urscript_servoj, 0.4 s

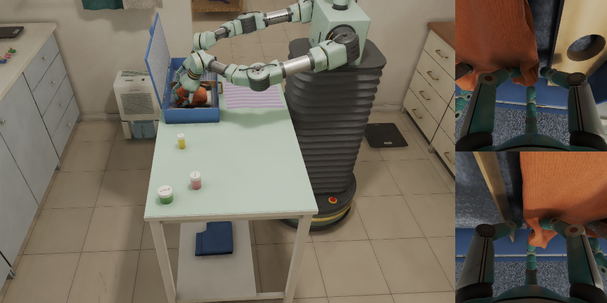R joints 78 6 -79 50 83 -85 8, 723 -45 905, 40 3 -91, 42 88 22, 36, tips 0 -26 146, 22 13 146, -22 13 146. L joints 74 13 -70 54 84 -82 -2, 730 91 900, 40 -14 -91, -37 88 -30, 36, tips 0 26 147, 23 -13 147, -23 -13 147. Torso joints 378. Base. Camera 580 1561 1855, -3 -75 -66, -100 5 -1
servoj([1.3615, 0.0977, -1.3710, 0.8784, 1.4493, -1.4799, 0.1455]) # right
rq_move(191) # right
set_thumb([0.000, -0.026, 0.146]) # right
set_index([0.022, 0.013, 0.146]) # right
set_middle([-0.022, 0.013, 0.146]) # right
servoj([1.2966, 0.2262, -1.2290, 0.9347, 1.4579, -1.4284, -0.0346]) # left
rq_move(190) # left
set_thumb([0.000, 0.026, 0.147]) # left
set_index([0.023, -0.013, 0.147]) # left
set_middle([-0.023, -0.013, 0.147]) # left
set_torso([0.378])
set_base([0.000, 0.000, 0.0000])

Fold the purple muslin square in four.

servoj([1.3690, 0.0970, -1.3592, 0.8500, 1.4468, -1.4600, 0.1062]) # right
rq_move(190) # right
set_thumb([0.000, -0.027, 0.146]) # right
set_middle([-0.023, 0.013, 0.146]) # right
servoj([1.3076, 0.2242, -1.2223, 0.9179, 1.4687, -1.4356, -0.0493]) # left
rq_move(189) # left
